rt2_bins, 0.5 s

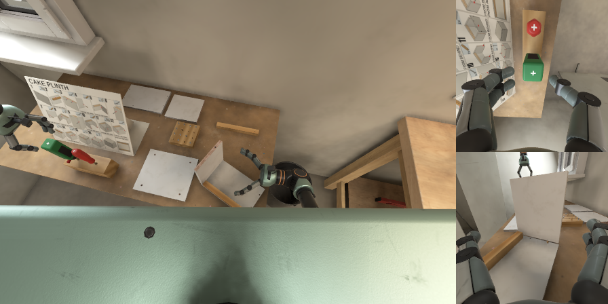R 367 -40 112, 16 99 0, 99 -16 0, 126, tips 0 -90 136, 12 89 137, -12 89 137. L 426 650 259, 0 0 -100, -98 22 0, 57, tips 0 38 145, 12 -36 146, -12 -36 146. Base. Camera 114 2 830, 42 0 -91, 1 -100 0

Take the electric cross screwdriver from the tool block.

0 128 128 128 128 128 128 0 128 128 128 128 128 128 128 128 128 128 129 105 126 126 128 140 128 128 128 128 128 128 128 128 128 128 128 128
